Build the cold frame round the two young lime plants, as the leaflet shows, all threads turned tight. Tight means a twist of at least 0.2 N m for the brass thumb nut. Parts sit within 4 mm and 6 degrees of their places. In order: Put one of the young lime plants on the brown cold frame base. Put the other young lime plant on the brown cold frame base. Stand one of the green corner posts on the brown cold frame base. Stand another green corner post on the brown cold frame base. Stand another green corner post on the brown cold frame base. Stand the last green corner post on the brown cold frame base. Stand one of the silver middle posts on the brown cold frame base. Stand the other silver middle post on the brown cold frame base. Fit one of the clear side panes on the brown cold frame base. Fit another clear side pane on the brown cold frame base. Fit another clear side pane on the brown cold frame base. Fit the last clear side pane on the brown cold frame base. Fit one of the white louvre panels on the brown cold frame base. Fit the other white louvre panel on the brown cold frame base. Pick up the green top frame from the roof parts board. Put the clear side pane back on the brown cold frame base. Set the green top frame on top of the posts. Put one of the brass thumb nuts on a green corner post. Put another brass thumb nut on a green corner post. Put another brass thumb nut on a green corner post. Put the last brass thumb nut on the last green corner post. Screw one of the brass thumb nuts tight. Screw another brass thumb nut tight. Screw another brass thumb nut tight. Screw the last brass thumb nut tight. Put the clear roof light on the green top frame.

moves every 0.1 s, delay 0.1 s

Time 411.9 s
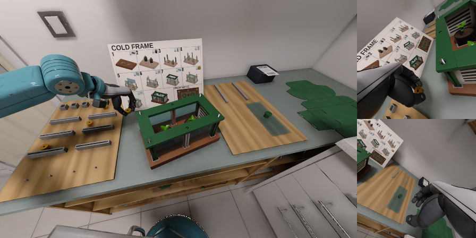C549 R609536299500600500501500600033t515523625i524571625m506571625e633535227 L451583336500600499455500411017t516470624i524438625m506436626e375544275 E506549

L548485524501490500500t501488497i499506498m500507497
L549484520501490500500t501489497i499505498
L551484515501490500500t501488497e549491536
L553484510500490500500t501487497i499505499e551488531
L553485506500491500500e553488526
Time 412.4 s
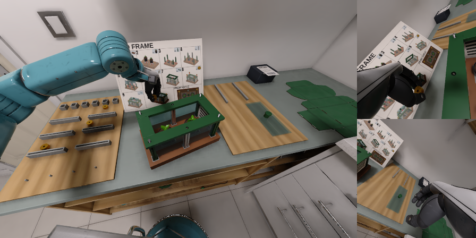C549 R609535299500600500501500600033t515523625i524571625m506571625e633535227 L474575347500600500471500404017t515470624i523439625m506437625e399542298 E506549

L553485501501491500500t501489497i500505499m500506498e554488521
Re500498496 L554485498501491500500t501488496e555488516
L554485495500493500500i499506498m500507497e556487511
L552485494500494500500e554487506
L549487494501493500500e553488502
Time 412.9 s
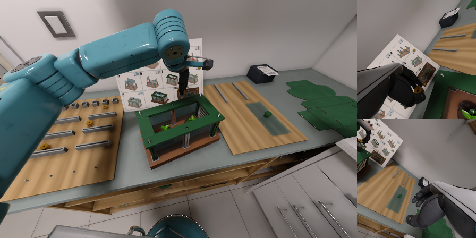C549 R609535299500600500501500600033t515523625i524571625m506571625e633535226 L505566347500600499488499401017t516469624i524439625m506436625e429536308 E506549

L541491495501493500500e545490498
L528495496500493499500
L515498498500495499500
Lt501489497i500504499m500506498
Lt501491498i500503499m500505498
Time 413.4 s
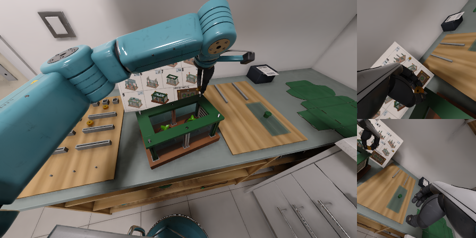C549 R609536299500600500501500600033t515523625i524571625m506571625e633535226 L521563345500600499499499400017t515470624i523439625m506437625e449532308 E506549

hold
hold
L500501500
L501503500501500500500
L501505500
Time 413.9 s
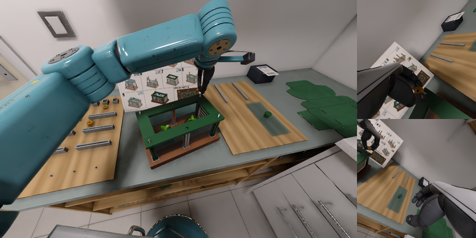C549 R609536299500600500501500600033t515523625i524571625m506571625e633535226 L521564345500600500499500400017t516470624i524439625m507436625e449532307 E506549

L501506500501500501500
L501506501
L501506501
L500506501501500500500
L500506500
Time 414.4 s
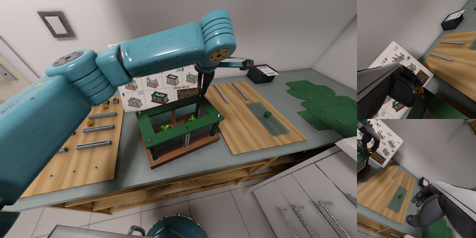C549 R609536299500600500501500600033t515523625i524571625m506571625e633535226 L521567345499600501499501400017t516470624i524439625m507436625e450533308 E506549

L500506500
L500506500
L500504500
hold
hold
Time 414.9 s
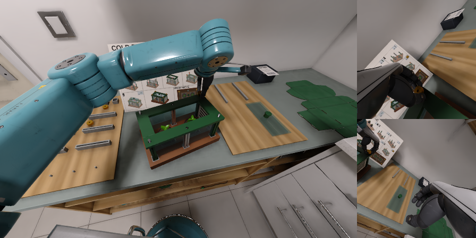C549 R609536299500600500501500600033t515523625i524571625m506571625e633535226 L521569345499600502499502400017t516470624i524439625m507436625e450535308 E506549

L500501500500522500500
L500501499499545501500e463506503
L498500499499556501500
L499500499500557501500t501489497i499504499m499506498
L500500500500555499500t501487497i499505499
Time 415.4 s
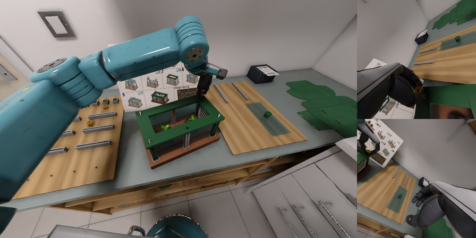C549 R609536299500600500501500600033t515523625i524571625m506571625e633535226 L521569345498600501441500419017t516470624i524439625m507437625e439537309 E506549

L499500500500553498500t500489497
L499500501500552498500t500496499i500502499m500502499
L499500501500552499500t499501500i500500499m501500500
L500500500501539499500t499501500i500499500m501498500
L501500500501519499500t499502500i500498500m500498500
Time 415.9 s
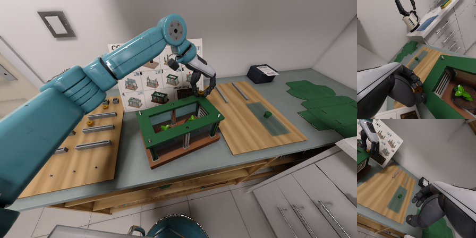C549 R609536299500600500501500600033t515523625i524571625m506571625e633535226 L521569345501600501400501500019t517471625i524438625m506436625e439542308 E506549

Lt499502500i500497500m500497500
Lt499504500i500495500m500495500
Lt499505499i500494500m500496500
Lt499503499
Lt499501500
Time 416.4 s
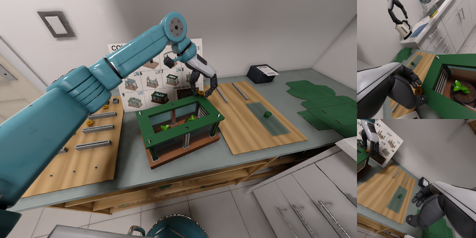C549 R609536299500600500501500600033t515523625i524571625m506571625e633535226 L521569345502600501400502509030t516476624i524432625m506431625e442542308 E506549

hold
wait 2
L500496500t500501500i500498500m500498500
L499487500
L495478499i500498500
L482473498
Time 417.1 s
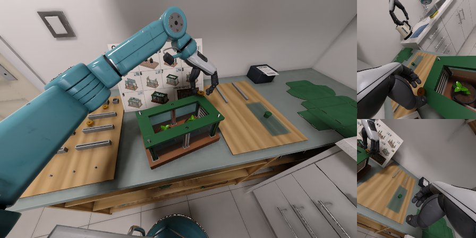C549 R609536299500600500501500600033t515523625i524571625m506571625e633535226 L521566345502600501400502509034t515477624i524429625m506429625e442541308 E506549

L468475498e472488500
L454489497500499501500
L447502496
L445512495
L446516496
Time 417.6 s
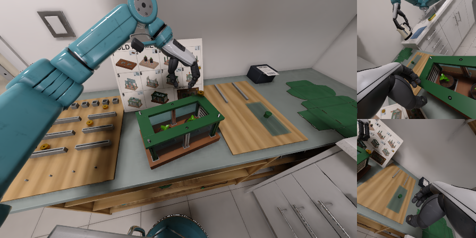C549 R609535299500600500501500600033t515523625i524571625m506571625e633535226 L500559343501600502400501507034t515478624i524428625m506428625e427538308 E506549

L446518496
L446519496499499501500e457512482
L446519496e459510480
L447518496e462509478
L447519496
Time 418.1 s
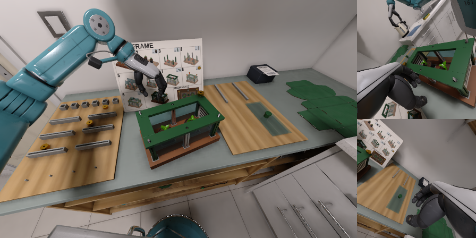C549 R609535299500600500501500600033t515523625i524571625m506571625e633535226 L471569341501600501400501506034t515478624i524428625m506428625e403546299 E506549

L447518496
L446518496500499501500
L446518496
L447519496
L447518496
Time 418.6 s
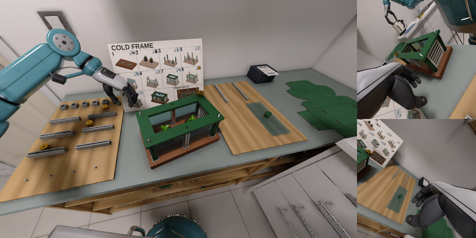C549 R609535299500600500501500600033t515523625i524571625m506571625e633535226 L443578339501600502400501506034t515478624i524428625m506428625e386550286 E506549

L447518496499499501500e481497478
L447519496
L447519496
L447520496
L450520497500499501500
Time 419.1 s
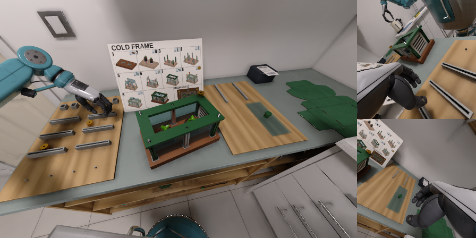C549 R609535299500600500501500600033t515523625i524571625m506571625e633535226 L418587337500600501400500505034t515478624i524428625m506428625e376550274 E506549

L456519497
L469517498
L483514499
L493508500
hold
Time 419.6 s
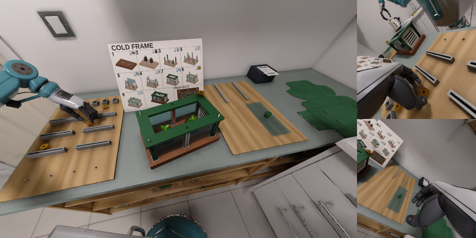C549 R609535299500600500501500600033t515523625i524571625m506571625e633535226 L398597336500600501400500504034t515478624i524428625m506428625e374551270 E506549

hold
hold
hold
L502505498
L503509497499500500500t500497500i500502500m500503500
L502511497t500495500i500504500m500505500
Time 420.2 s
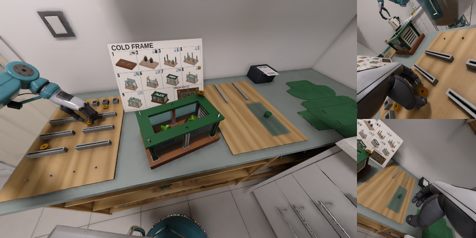C549 R609535299500600500501500600033t515523625i524571625m506571625e633535226 L398599335500600501400500504034t515477624i524428625m506428625e374552270 E506549

L501511499t500495500i500504500
L500507500t500495500i500504500m500505500
L500503500t499496500i500504500m500505500
Lt499496500i500504500m500505500
Lt500501500i500504500m500499500
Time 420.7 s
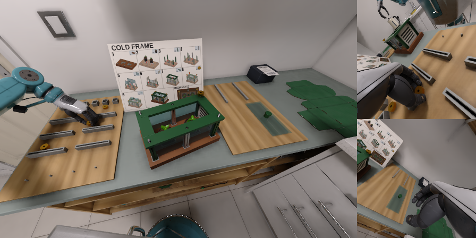C549 R609535299500600500501500600033t515523625i524571625m506571625e633535226 L399602335500600500400500504022t515472625i524435625m506435626e374553270 E506549

Li500504500
Li500504500
Li500505500
Lt500496499i499501499m500502499
Lt500492498i499501499m500504499
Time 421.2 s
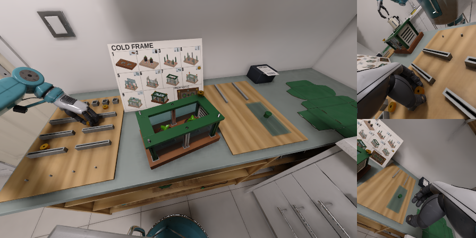C549 R609535299500600500501500600033t515523625i524571625m506571625e633535226 L399602335500600500400500504021t515473625i524440626m506434625e374553270 E506549

Lm500503499
Li500502499m500503499
L500495500t500492499i499504499m500504499
L500487500t500492498
L501474500
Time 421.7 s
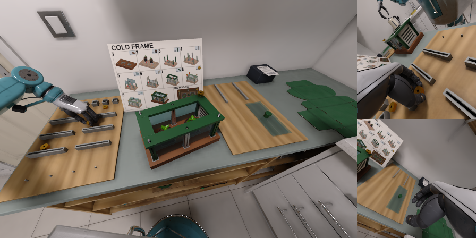C549 R609535299500600500501500600033t515523625i524571625m506571625e633535226 L399601335500600500400500504018t515470624i524439625m507435625e374553270 E506549

L503461500t500492498m500505498e498486501
L506453499i500504499
L511450499
L518451498500499499500
L525455497500498499500
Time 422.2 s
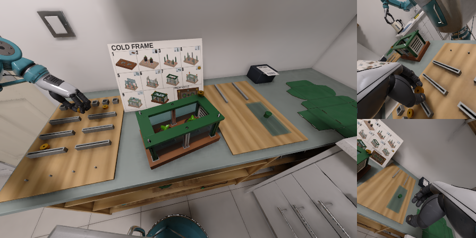C549 R609535299500600500501500600033t515523625i524571625m506571625e633535226 L402579334500600500400500504018t515470624i524440625m507436625e373547271 E506549

L534461496500496500500
L542470495500492500500
L548479494500489499500
L550488493499488499500e501496502
L552495493500489499500t500490497i499504499m499506498
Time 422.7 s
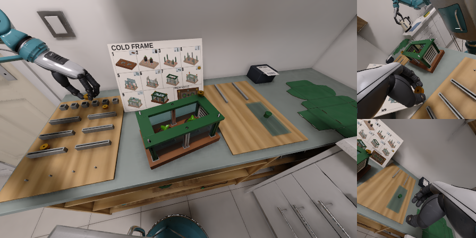C549 R609535299500600500501500600033t515523625i524571625m506571625e633535226 L423562332500600500400500491018t515470624i524440625m507436625e374543273 E506549

L553499494500490499500t501488497i499505499m499507498
L554500493500491499500
L554500493500491499500i499505498m500507497
L553501493500491499500t500488497
L553501494500491499500
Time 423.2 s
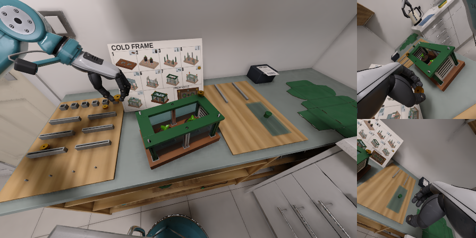C549 R609535299500600500501500600033t515523625i524571625m506571625e633535226 L451562328499600500404499473017t516470624i524440625m506436625e379543280 E506549

L553500494500491499500e524497525
L553500493500491499500e526495525
L553499493500491499500
L553500493500491499500
L553500493500491500500
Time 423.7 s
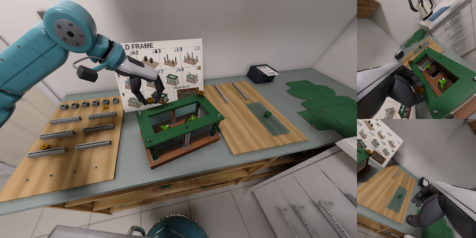C549 R609535299500600500501500600033t515523625i524571625m506571625e633535226 L476562325500600500409500459017t515470624i524440625m506436625e392542293 E506549

L553499493500491500500
L553500493500491499500
L553500493500492499500
L553500493500493499500
L553500493501494500500e550489512
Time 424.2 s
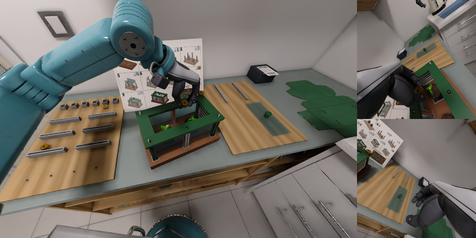C549 R609535299500600500501500600033t515523625i524571625m506571625e633535226 L507562321500600499417499444017t515470624i524440625m506436625e415540305 E506549

L551501493501494500500
L547500494500493499500
L538501495500492499500
L526503497501492500500
L514503499501494500500t499490497i499503499m500505498
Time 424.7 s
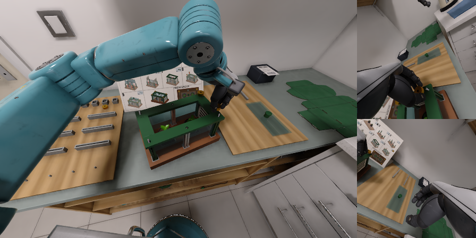C549 R609535298500600500501500600033t515523625i524571625m506571625e633535226 L529562318500600499424499435017t515470624i524440625m506436625e440535308 E506549

L505501500t499492498i500502500
hold
L500499500500500499500
L500500500
hold
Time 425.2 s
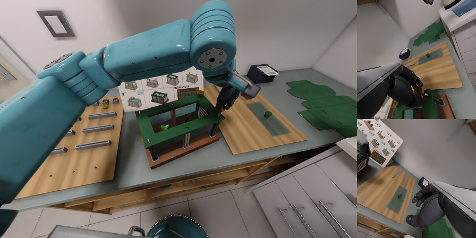C549 R609535298500600500501500600033t515523625i524571625m506571625e633535226 L533563317500600500428500431017t515470624i524440625m507436625e445534308 E506549

L500502500
L500504499
L501506499
L501506500
L501506500
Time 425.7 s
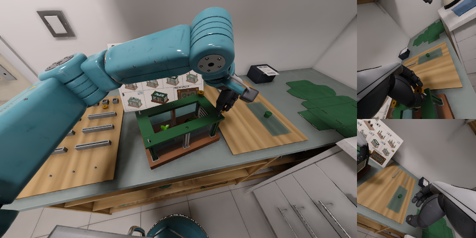C549 R609535298500600500501500600033t515523625i524571625m506571625e633535226 L533565317500600500428500431017t515470624i524440625m507436625e444535308 E506549

L500506500
L500506499
L500506500
L500506500
L500505500
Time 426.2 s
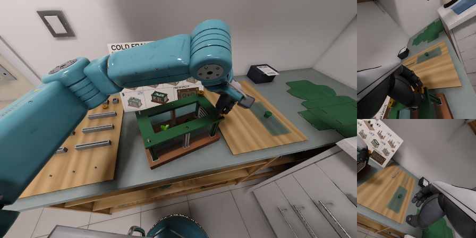C549 R609535298500600500501500600033t515523625i524571625m506571625e633535226 L533568317500600500428500431017t515470624i524440625m507436625e444537308 E506549

L500503500
hold
hold
L499500500499523500500
L499500500500546500500
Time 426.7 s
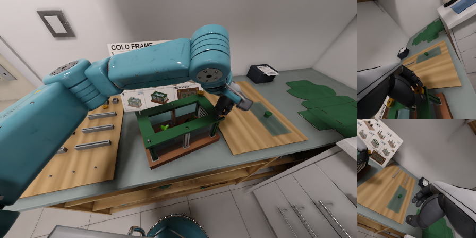C549 R609535298500600500501500600033t515523625i524571625m506571625e633535226 L533569317500600500425500433017t515470624i524440625m507436625e444538308 E506549

L499500501501555499500
L500500501501554499500t500489497i499504499m499506498
L500500501500555499500t500488496i499504498m499507497
L500500501500556499500t500490497i499503499m500505498
L500500500500557500500t500497499i500501499m500502499e541490494
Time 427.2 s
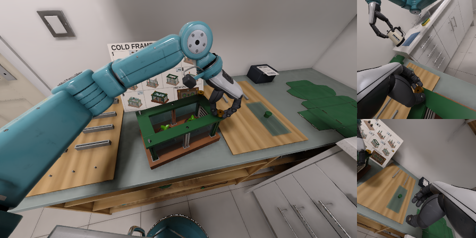C549 R609535298500600500501500600033t515523625i524571625m506571625e633535226 L533569317500600500401500515016t516470624i524440625m506436625e444544308 E506549

L500500499501555500500t499501500i500499500m501499500e546474492
L501500499501537499500t499502500i500499500m500498500
Lt499502500i500498500m500498500
L499500501500503501500t499502500i500497500m500497500e504494499
Lt499505500i500494500m500495500
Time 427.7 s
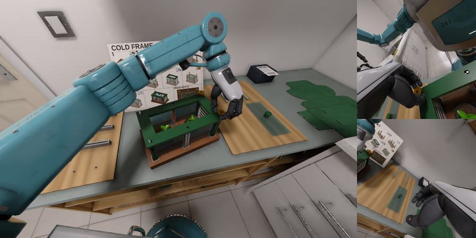C549 R609535299500600500501500600033t515523625i524571625m506571625e633535226 L533569317502600499437502577021t516472624i524438625m506434625e460538305 E506549

Li500492500m500496500
Lt500503500m500499500
hold
L500499500
L500494500t500502500i500498500m500498500e499492500
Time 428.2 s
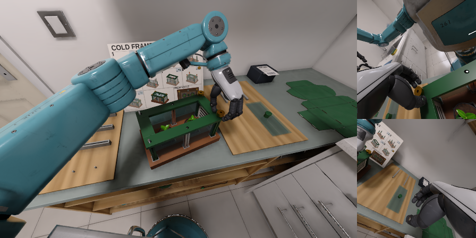C549 R609535299500600500501500600033t515523625i524571625m506571625e633535226 L533569317501600499437501578031t515476624i524430625m506430625e460537305 E506549

L500485500e499483499
L494478502500498500500
L481472506500494500500
L467475511500490500500
L455486516500488500500
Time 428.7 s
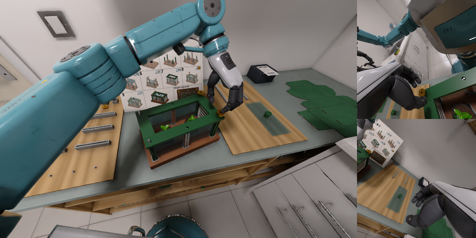C549 R609535299500600500501500600033t515523625i524571625m506571625e633535226 L527559319501600500433501574035t515478624i524428625m506429625e457530306 E506549

L449496518500487500500
L446500518500486500500e443505501
L446501518499485500500e446503497
L447501518499485500500
L448501519499485500500
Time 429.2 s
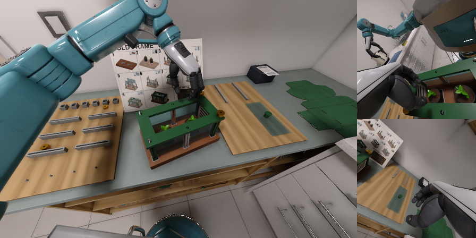C549 R609536299500600500501500600033t515523625i524571625m506571625e633535226 L503557327501600500418501557035t515478624i524428625m506429625e429532308 E506549

L447500519500485501500
L447501518500485501500
L447501517500486500500e462500485
L447500518500486500500e466500484
L447500519500485500500e470500484
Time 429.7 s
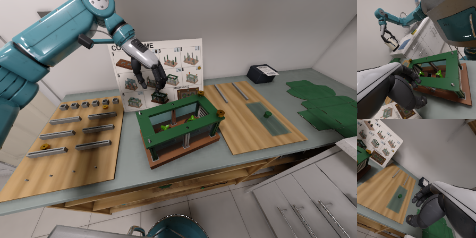C549 R609536299500600500501500600033t515523625i524571625m506571625e633535226 L473557338501600500405501530035t515478624i524428625m506429625e406534301 E506549

L447501518499485501500e473501483
L447501518500485501500e476500484
L447500519500485501500e480499486
L447500519500485500500e483498487
L447501518500485500500e485498488
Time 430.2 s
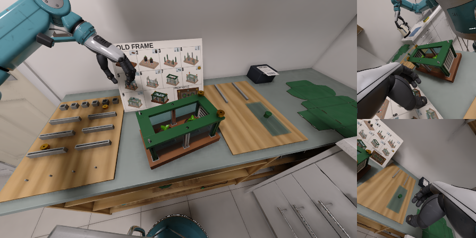C549 R609535299500600500501500600033t515523625i524571625m506571625e633535226 L445557348501600500400501502035t515478624i524428625m506429625e393534293 E506549

L447503518500484501500
L449508517500483501500
L453515517500481500500
L457525515500483500500
L463534513500489501500
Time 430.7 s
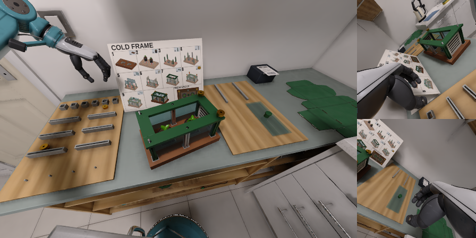C549 R609535298500600500501500600033t515523625i524571625m506571625e633535226 L420561356502600500403501475035t515478624i524428625m506429625e386534287 E506549

L471543510501495501500
L479549508e499515499
L485552506500499500500
L491551504
L496545502
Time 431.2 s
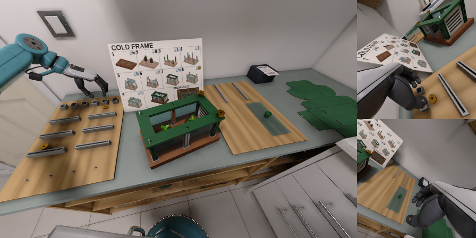C549 R609535299500600500501500600033t515523625i524571625m506571625e633535226 L406586362502600500407501464035t515478624i524428625m506429625e385542286 E506549

L499533501
L500520500
hold
L500502500
hold
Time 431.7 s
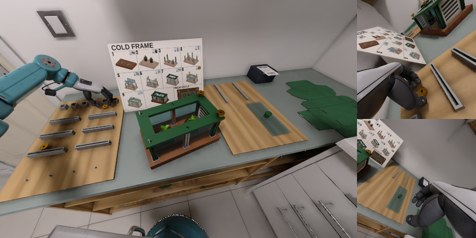C549 R609535298500600500501500600033t515523625i524571625m506571625e633535226 L405599362501600500407501464035t515478624i524428625m506429625e386549287 E506549

hold
L502502499500500501500
L503506498t500497500i500502500m500502500
L502509498500500501500t500495500i500504500m500504500
L500509499
L500505500t500496500i500504500m500504500
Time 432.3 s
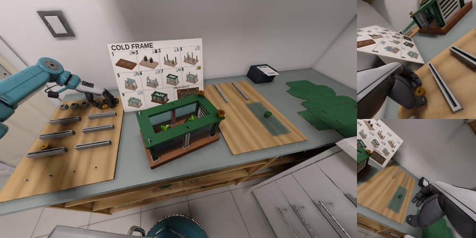C549 R609535298500600500501500600033t515523625i524571625m506571625e633535226 L406601361500600500407500464029t515475624i524431625m506431625e385550286 E506549

Lt500496500i500504500m500504500
Li500504500m500504500
Lt500499500i500504500m500504500
Lt500501500i500504500m500499500
Li500504500
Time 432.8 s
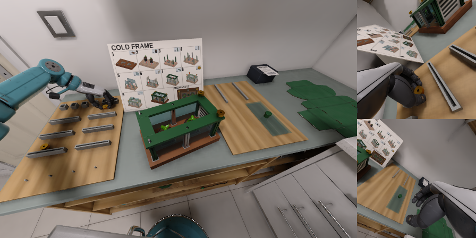C549 R609535298500600500501500600033t515523625i524571625m506571625e633535226 L406602361500600500407500464021t515472624i524437625m506436625e385550286 E506549

Li499502500
Lt500494499i499500500m500503500
Lt501491498i499501499m500505499
Lt501493498m500504499
Lt500494499i500503499
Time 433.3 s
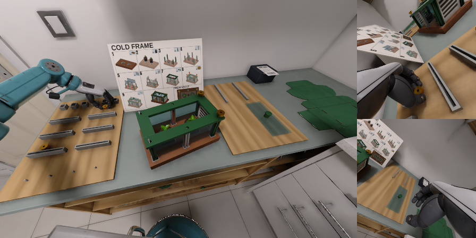C549 R609535298500600500501500600033t515523625i524571625m506571625e633535226 L406602361500600500407500464020t515471624i524437625m506436625e385550286 E506549

L500495500t500492498i499504499m500504498
L501487499i499505499m500505498
L506476496i499504499
L516467490500498500500e486484487
L526465483500497500500
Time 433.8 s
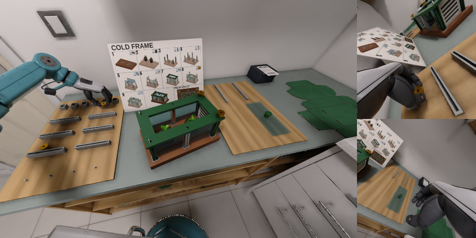C549 R609535298500600500501500600033t515523625i524571625m506571625e633535226 L408595360500600500407500464019t515471624i524438625m506436625e384548285 E506549

L533468477500496499500
L538473474500496499500t500490498i499505499
L540476473500497500500t500488497m500506498
L542478472499497500500i499506498
L542479471499497499500
